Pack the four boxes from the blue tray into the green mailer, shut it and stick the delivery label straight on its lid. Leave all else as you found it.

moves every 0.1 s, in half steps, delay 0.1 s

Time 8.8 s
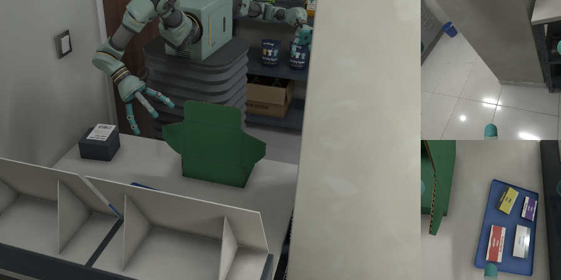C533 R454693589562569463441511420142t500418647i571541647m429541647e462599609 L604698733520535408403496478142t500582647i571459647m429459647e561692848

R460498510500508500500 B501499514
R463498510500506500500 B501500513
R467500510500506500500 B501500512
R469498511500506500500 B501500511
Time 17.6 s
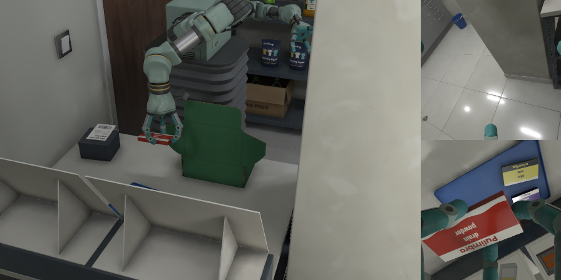C533 R464700573503599484511483402054t500464646i529517646m470517646e516609612 L604698743528535411405496469142t500582647i571459647m429459647e550691854

R557380553485496498500
R565388562i494494498
R571408576507498500500e558464622
R576428589524500503500e558484610
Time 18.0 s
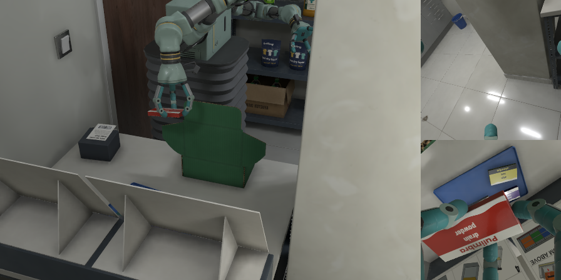C533 R473680580505597475513475404054t500464646i529517646m470517646e524597631 L604698744528535411405496469142t500582647i571459647m429459647e550691854

R577460599537502505500e559502594
R577488606542502508500e560516581
R575518607545502507500e560530566
R573542605547502508500t500509497i494496498m507492497e558540551
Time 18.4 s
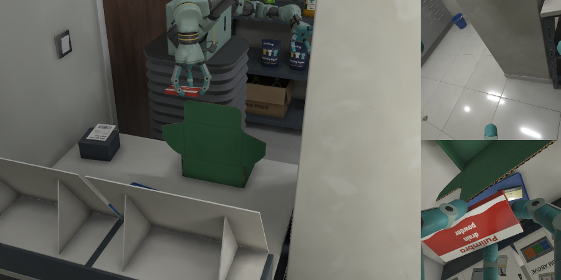C533 R486671595503599490513489401054t500463646i530516646m470517646e533595648 L604698744528535411405496469142t500582647i571459647m429459647e550691854

R569566596547502508500
R565584581542500508500
R559602561526498504500
R551616539506494499500e564590515
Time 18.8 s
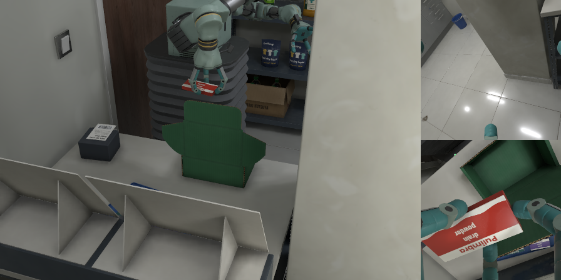C533 R498680612498599514512514402054t500463646i529516646m470516646e543603654 L604698744528535411405496469142t500582647i571459647m429459647e550691854

R543628515490492496500e561600508
R533634497484492495500e558608499
R523636482482492495500e552620486
R520636472482494495500e543628480
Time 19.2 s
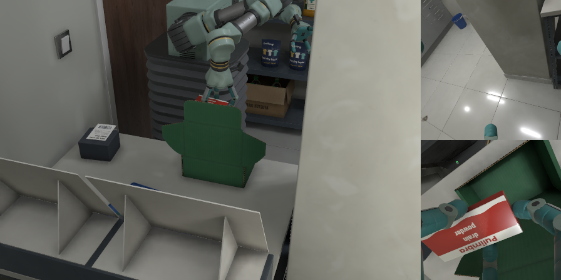C533 R506700617498599514516514402054t500463646i529516646m469516646e553618655 L604698744528535411405496469142t500582647i571459647m429459647e550691854

R516636467482494495500e540634485
R515636469483494496500t500510498i496495499e531638489
R511630476485494498500e522636495
R508622484e514624497
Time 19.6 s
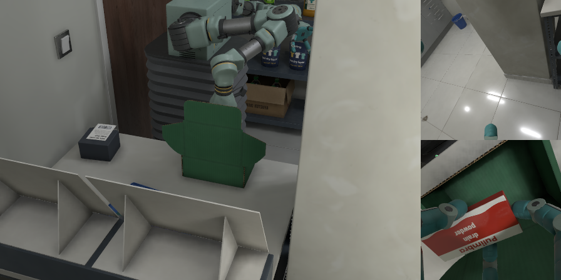C533 R509722612499600505519505402054t500463646i529516646m469516646e559639652 L604698744528535411405496469142t500582647i571459647m429459647e550691854

R504616490
R500612496
R498606499
R496594500
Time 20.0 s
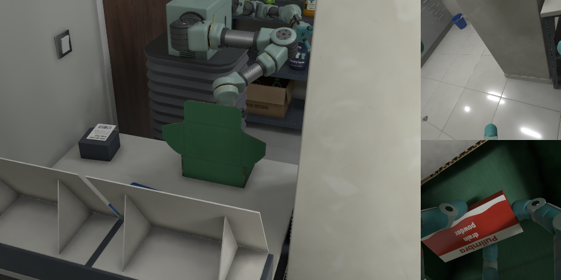C533 R511742610499600501521501402054t500463646i530516646m470516646e561659651 L604698744528535411405496469142t500582647i571459647m429459647e550691854

R497572501
R497552501t500507498i496497499m505494498
R498530499t500502500i499499500m502498500
Rt500499500i501500500m499500500
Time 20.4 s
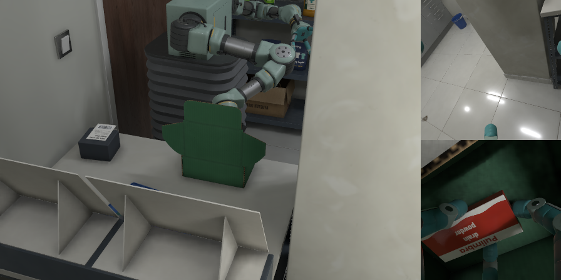C533 R511755610500600500521501402054t500463646i530516646m470516646e560672652 L604698744528535411405496469142t500582647i571459647m429459647e550691854

Rt500498500i502501500m498501500
Rt500497500i503502500m497502500
hold
Ri503502500m498501500
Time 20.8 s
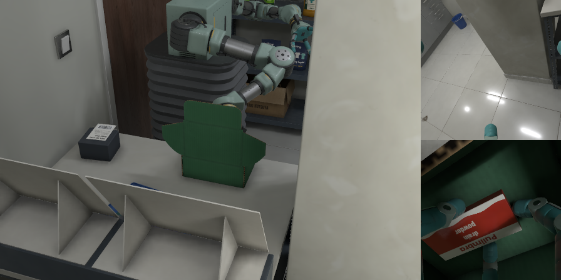C533 R511757610500600500521500402059t500461646i531517646m467518646e560674653 L604698744528535411405496469142t500582647i571459647m429459647e550691854

Ri503502500m498501500
Rm499501500
Rm499501500
Ri501501500
hold
Rm500501500
hold
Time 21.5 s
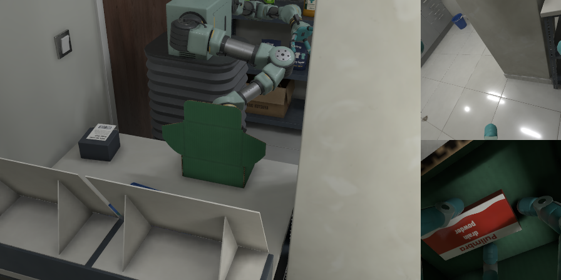C533 R511757609500600500521500402065t500459646i535520646m465520646e560674653 L604698744528535411405496469142t500582647i571459647m429459647e550691854

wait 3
R497500498
hold
hold
R497464498e504462493
R497424498e508424491
R497384498e510388492
R497364501t500497500i502502500m497502500e504370498
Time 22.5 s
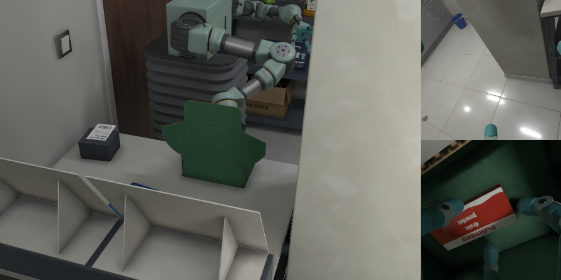C533 R511751609500600500521500402065t500459646i535520646m465520646e560670652 L604698744528535411405496469142t500582647i571459647m429459647e550691854

R496356507504500498500
R495352511508502498500
R494352517514502497500
R493354522518504497500e471346515
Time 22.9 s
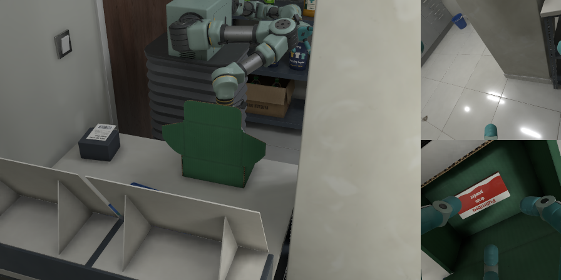C533 R511728610501600502521502402070t500457646i537522646m463522646e560648651 L604698744528535411405496469142t500582647i571459647m429459647e550692854

R494354525519502496500
R493354526521502497500
R489354524521502497500
R485354519523504498500e437374524
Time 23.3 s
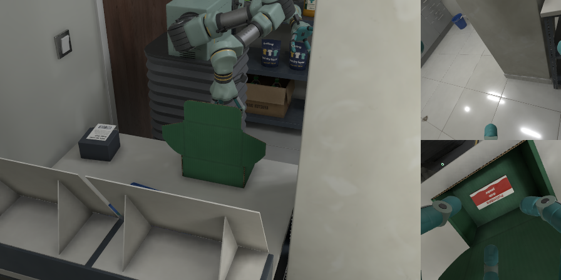C533 R511705615503599512520511403071t500456646i537522646m463522646e554624653 L604698744528535411405496469142t500582647i571459647m429459647e550691854

R473358502524504496500e423378498
R457366482524504496500e410386474
R439390459512504496500e417414459
R425418438496504500500e433442460
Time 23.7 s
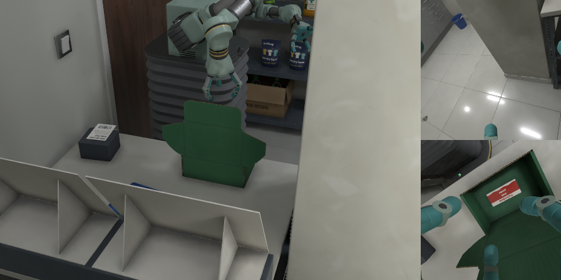C533 R507682615506597524518522404071t500456646i537522646m463522646e543603655 L604698744528535411405496469142t500582647i571459647m429459647e550691854

R418450424476504504500e456470465
R413470414463504505500
R409490404457504508500
R406504398455504507500e479510439
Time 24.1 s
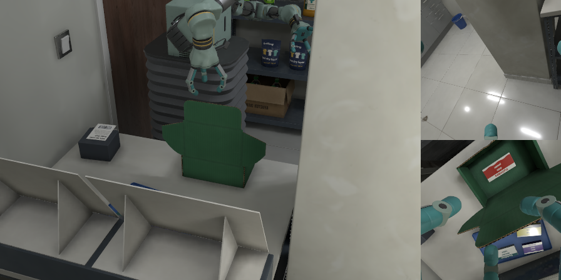C533 R494674603505599512515511402071t500456646i537522646m463522646e533595649 L604698744528535411405496469142t500582647i571459647m429459647e550691854

R404516394457504508500e474516429
R404526390458504507500e467518422
R404534390458504507500e465524416
R406542391458504507500e462528414
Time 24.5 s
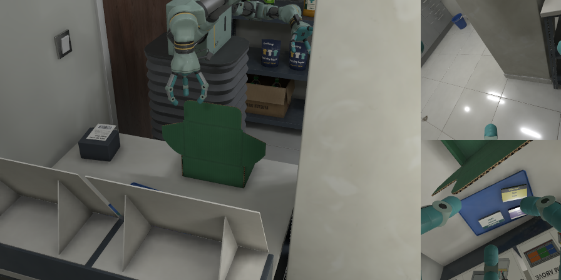C533 R479676586502599489513489402071t500456646i537522646m463522646e528596638 L604698744528535411405496469142t500582647i571459647m429459647e550691854

R408548394456504505500e459532415
R411556398455504507500e455538414
R415566403462504507500e452548411
R417576407472506506500e447558407
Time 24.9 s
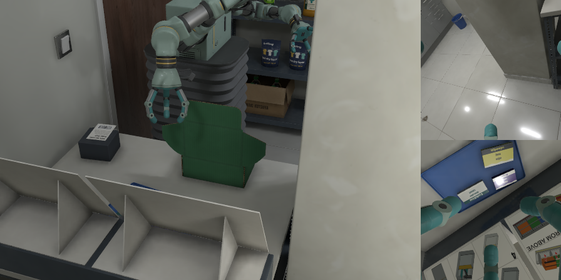C533 R465684568498594467512467406071t500456646i537522646m463522646e521601624 L604698744528535411405496469142t500582647i571459647m429459647e550691854

R423590413493504503500e438570399
R429602417510504499500e431582399
R439614428525504497500e429594403
R450624440531504496500
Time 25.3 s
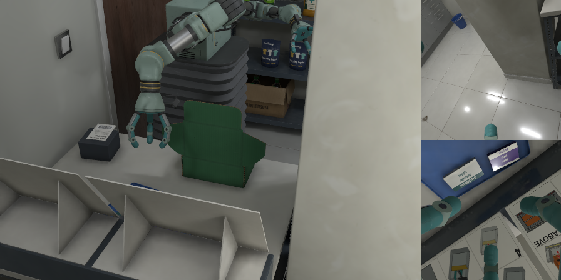C533 R453699554496593464510464407071t500456646i537522646m463522646e511611608 L604698744528535411405496469142t500582647i571459647m429459647e550691854

R461632454534504495500
R468636465534504495500
R472640470534504495500
R474636474534502495500
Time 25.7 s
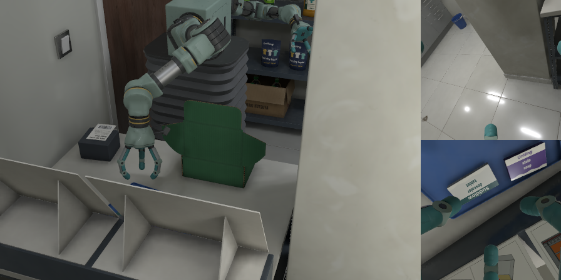C533 R446720547498598482508482402071t500456646i537522646m463522646e500628594 L604698743528535411405496469142t500582647i571459647m429459647e550692854

R476616478529502495500e434606463
R480590483523502498500e439582473
R488554490513502499500e462552485
Re483526494
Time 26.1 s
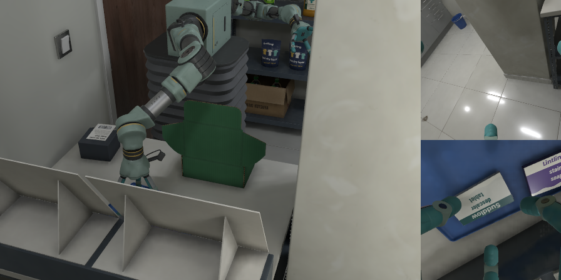C533 R443739543500600499506499400071t500456646i537522646m463522646e489646587 L604698743528535411405496469142t500582647i571459647m429459647e550691854

hold
hold
R499496502500500500500
hold
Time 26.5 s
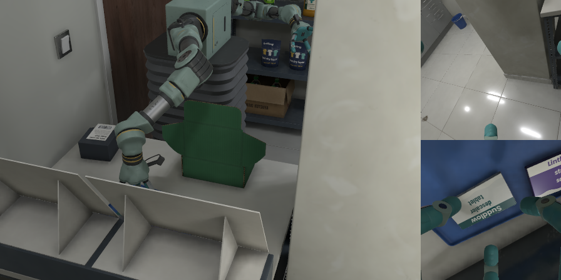C533 R443741543500600500506500400071t500456646i537522646m463522646e486649587 L604698743528535411405496469142t500582647i571459647m429459647e550692854

hold
hold
R498524503
R498552503
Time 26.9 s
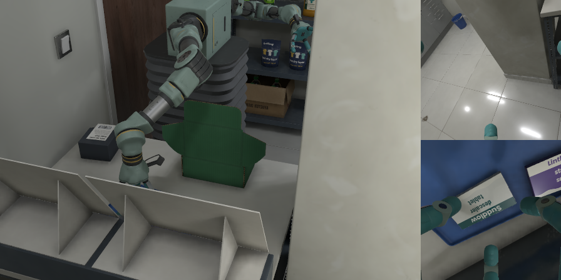C533 R442741543500600500506500400071t500456646i537522646m463522646e486649587 L604698743528535411405496469142t500582647i571459647m429459647e550692854

R498572503
R499574502
R499562502
R499546502
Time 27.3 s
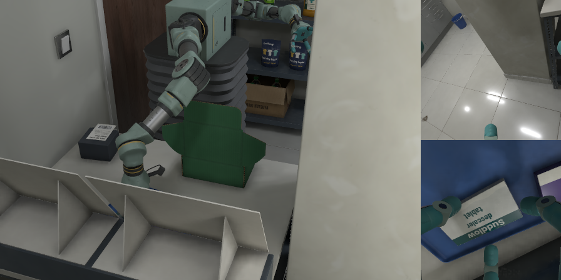C533 R442752543500600501506501400071t500456646i537522646m463522646e484656586 L604698743528535411405496469142t500582647i571459647m429459647e550692854

R500526507
R502512511
R502502508
hold
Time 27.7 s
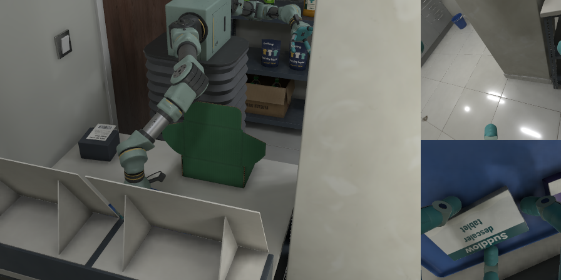C533 R443757544500600500506500400071t500456646i537522646m463522646e483660586 L604698743528535411405496469142t500582647i571459647m429459647e550692854

hold
Rt500504500i497498500m503498500
Rt500508500i494496500m506496500
Rt500504500i495497500m505497500
Rt500507498i491495498m509494498
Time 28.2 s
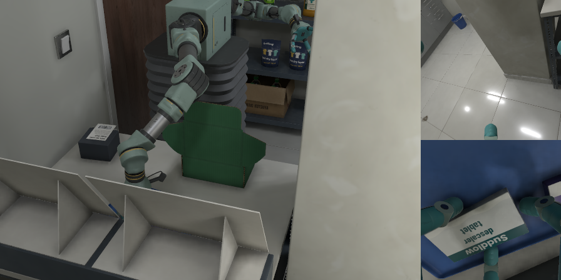C533 R443758544500600500506500400065t500460647i535520646m465521646e483660586 L604698743528535411405496469142t500582647i571459647m429459647e550692854

R499496502t500508498i489493497m511493497
R499488502i490494497
R499476502
R499456502i493496499e508468503
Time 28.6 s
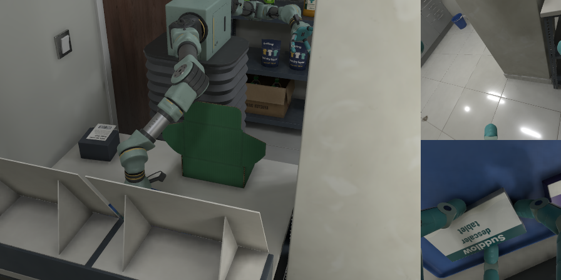C533 R443757544500600500506500400058t500462646i530517645m467520646e483660586 L604698743528535411405496469142t500582647i571459647m429459647e550692854

R498442503t500508498i496498500m508492498
R498436503i498499500
R498440503
R499456502i497499499m507491497
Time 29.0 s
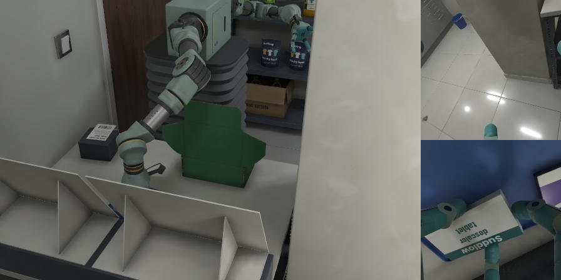C533 R443749544500600500506500400056t500462646i529516645m468520646e485654586 L604698743528535411405496469142t500582647i571459647m429459647e550691854

hold
Rm507490497
hold
hold
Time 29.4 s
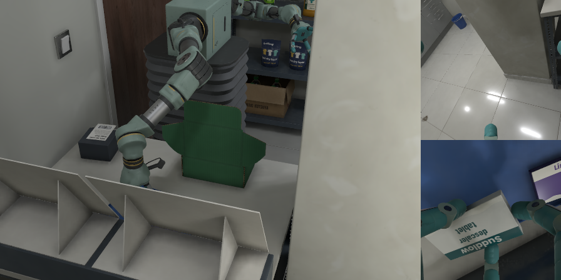C533 R443745544500600500506500400056t500462646i528517645m467520646e486651586 L604698743528535411405496469142t500582647i571459647m429459647e550692854

Rm507489497
hold
R501496506
Ri499498500m507490498
hold
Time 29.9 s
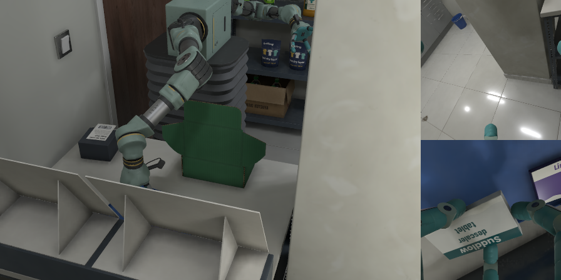C533 R443745544500600500506500400057t500462646i528517645m467519646e486651586 L604698743528535411405496469142t500582647i571459647m429459647e550692854

hold
R498496503
hold
Ri500499500m508489497
R505482510
R514456523503500499500
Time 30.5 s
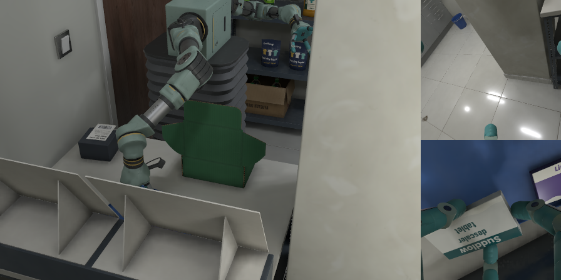C533 R443745544500600500506500400057t500462646i528516645m466519646e486651586 L604698743528535411405496469142t500582647i571459647m429459647e550691854

R528424539506500499500
R536398551508498498500
R544382561509498496500e560406533
R545376564509498496500
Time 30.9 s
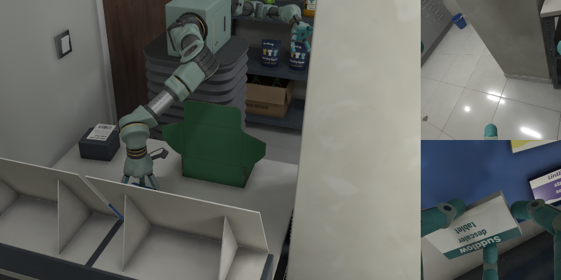C533 R446736549500600502506502400057t500462646i528516646m466518646e492644588 L604698743528535411405496469142t500582647i571459647m429459647e550692854

R545374567510500495500
R544374566510500495500
R546374565512500496500e548410554
R546376565511498498500e547410561
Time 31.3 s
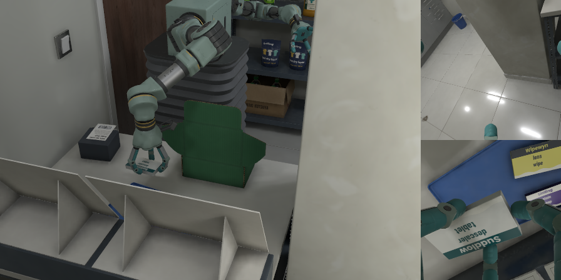C533 R454717559503600507507507400057t500462646i529516646m466518646e501628595 L604698743528535411405496469142t500582647i571459647m429459647e550692854

R547376568511498498500e544412566
R550380570512498496500e543416570
R554384575512500496500e541420573
R559390578514500497500e542426579
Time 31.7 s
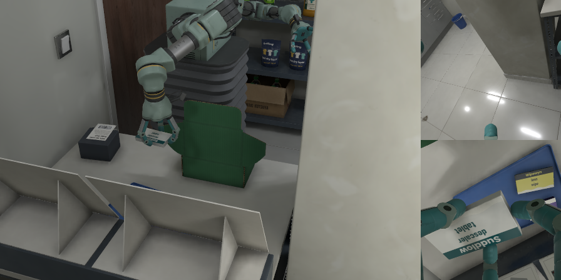C533 R462697569504599512508512401057t500462646i529516646m466518646e508614605 L604698743528535411405496469142t500582647i571459647m429459647e550692854

R563398583514498497500
R570408587513498499500
R578422594509496501500
R586440600507496504500e577464613
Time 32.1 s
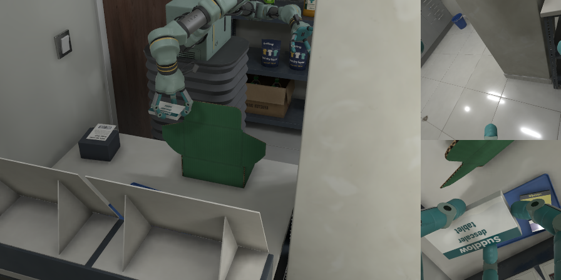C533 R473681582506598519509518402057t500462646i529516646m466518646e516602618 L604698743528535411405496469142t500582647i571459647m429459647e550692854

R593462604506494506500
R597488604506494506500
R597514602503494507500
R594540595503494507500e596544606
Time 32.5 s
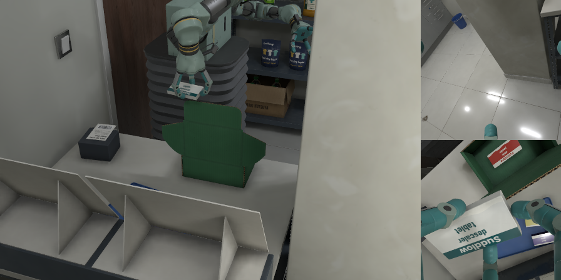C533 R487673598503598521511521403057t500462646i529516646m466518646e529598637 L604698744528535411405496469142t500582647i571459647m429459647e550691854

R590564583501494506500e594562595
R581586570498494506500e588578582
R566606549493494503500e585596561
R550624529486492500500e574608540
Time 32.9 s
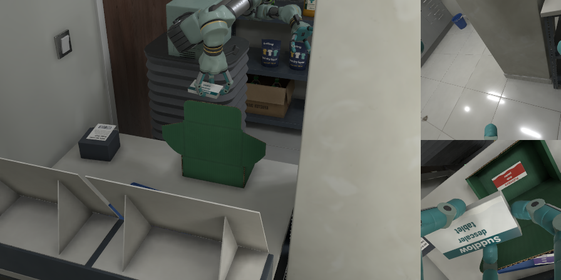C533 R503682612499598522513522403057t500462646i529516646m466518646e544606652 L604698744528535411405496469142t500582647i571459647m429459647e550691854

R532634509483492496500
R518640490482494495500
R508640479482494495500
R503640473479494496500e537636486
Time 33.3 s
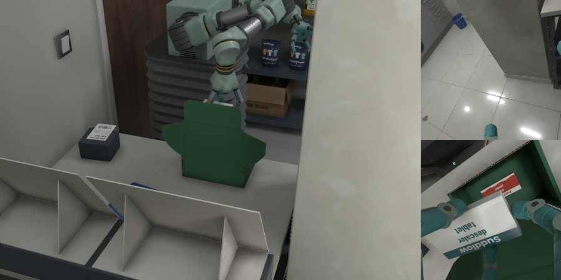C533 R510702615498599514517514402057t500462646i529516646m466518646e556624656 L604698744528535411405496469142t500582647i571459647m429459647e550691854

R502638475481494497500e528636489
R501634477483496496500e520636491
R499628483488498497500t499508498i501499500m508491497e514634497 Le504502498
R498622489e506626499
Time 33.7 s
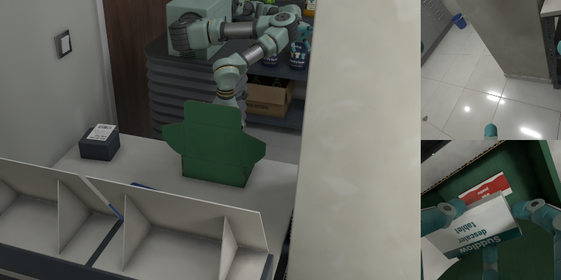C533 R511725611499600504520504402057t500462646i529516646m466518646e561646653 L604698744528535411405496469142t500582647i571459647m429459647e550691854

R499612494e501614506
R497602498m509490497e497602508
R498586499e495586511
R497564501e495564511
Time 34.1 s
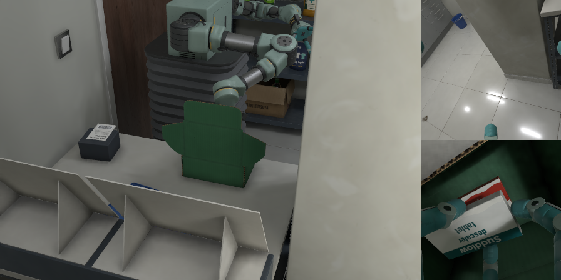C533 R511744610500600501521501402057t500462646i530515646m467519646e561665653 L604698744528535411405496469142t500582647i571459647m429459647e550691854

R498542499t500504499m504495499e498540511
Rt500501500m500500501
Rt500499500i501501500m499501500
Rt500497500i503502500m498501500
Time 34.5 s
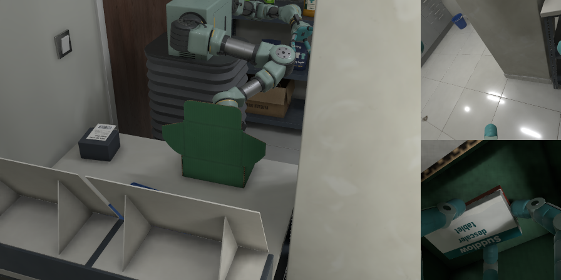C533 R511753610500600500521501402058t500461646i530515646m466519646e560674654 L604698744528535411405496469142t500582647i571459647m429459647e550691854

Rt500496500i504503500m497501499
hold
Rt500499500i504503500
Ri504503500
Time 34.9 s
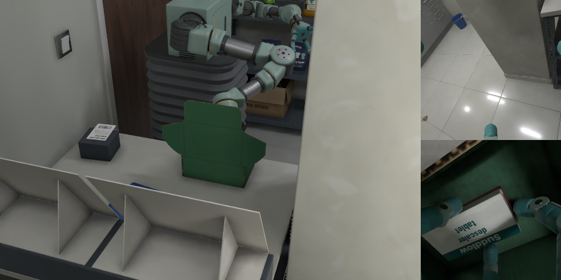C533 R511753610500600500521500402065t500457646i533517646m463521646e560674654 L604698744528535411405496469142t500582647i571459647m429459647e550691854

Ri504503501m500501501
hold
Rt500500501
Rt500499500i500501500
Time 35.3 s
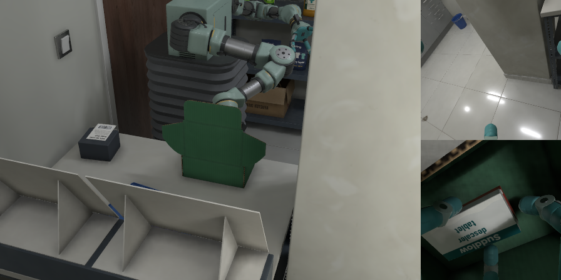C533 R511753610500600500521500402071t500456646i537521646m463522647e560674654 L604698744528535411405496469142t500582647i571459647m429459647e550691854

Ri500501500
hold
hold
hold
R497500498
R495500497
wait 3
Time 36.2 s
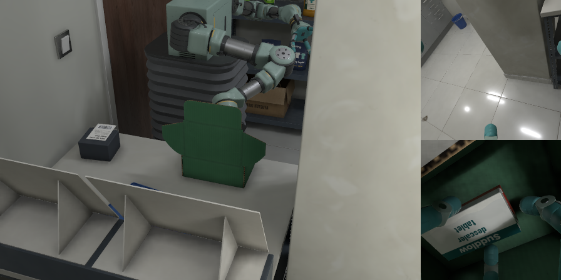C533 R511753609500600500521500402071t500456646i537521646m463522647e560674654 L604698744528535411405496469142t500582647i571459647m429459647e550691854

R497464498
R497428498
R502390497
R510374499t500498500i502501500m498501500e509380508 Le505502496
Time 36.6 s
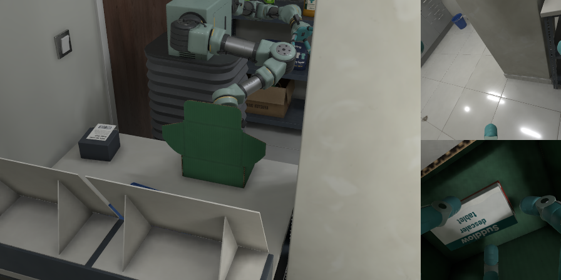C533 R511747609500600500521500402071t500456646i537522646m463522647e561670653 L604698744528535411405496469142t500582647i571459647m429459647e550691854

R532372499499496494500e505374522
R555378499499492490500e503378540
R578390497499490487500e498390551
R592398497498488485500
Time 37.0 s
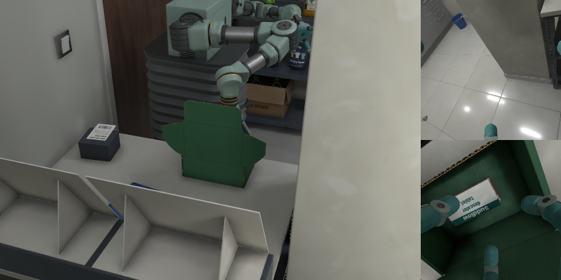C533 R517728609503600500523499403074t500455646i539522646m461523647e562651655 L604698744528535411405496469142t500582647i571459647m429459647e550691854

R599404494499488483500
R601406491497486482500
R598406479498486480500
R591406465497484479500
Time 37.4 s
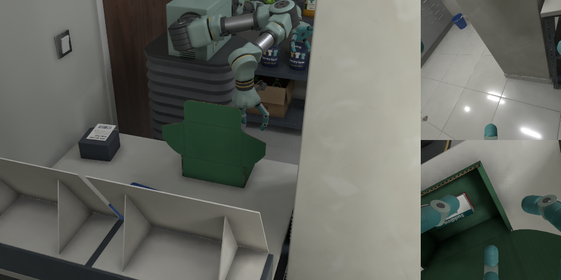C533 R533712608512599499529495405074t500454646i539522646m461523647e561636665 L604698744528535411405496469142t500582647i571459647m429459647e550691854

R575410438495484482500e479442484
R556420412490482489500e478452460
R530436389485482498500e481472441
R507452374480484506500e483492430
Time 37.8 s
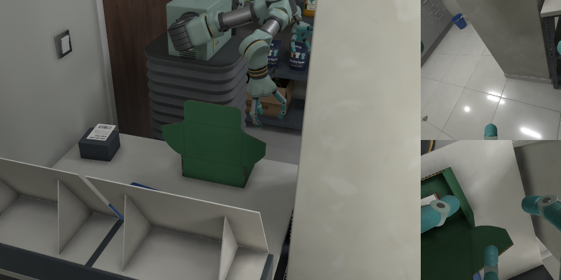C533 R546698598521598497538489408074t500454646i539522646m461523647e558626664 L604698744528535411405496469142t500582647i571459647m429459647e550691854

R484468369479486510500
R469480366479486510500
R453492368479488510500
R441504373479488510500e476528404
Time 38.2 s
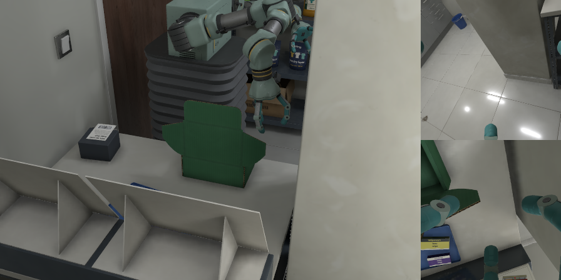C533 R544693577516598488546482413074t500454646i539522646m461523647e555625652 L604698744528535411405496469142t500582647i571459647m429459647e550691854

R427518380479488510500e474532410
R417530393481486512500e472534414
R405544407488484511500e466534412
R397554423495484511500e456532408
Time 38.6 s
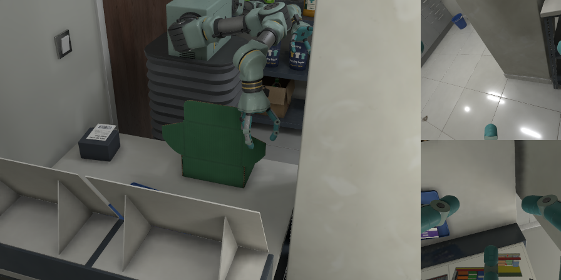C533 R532696558511597479553476419074t500454646i539522646m461523647e550629637 L604698744528535411405496469142t500582647i571459647m429459647e550691854

R390566442505484510500
R388574457511484509500
R386580475514486509500
R387584488515486507500
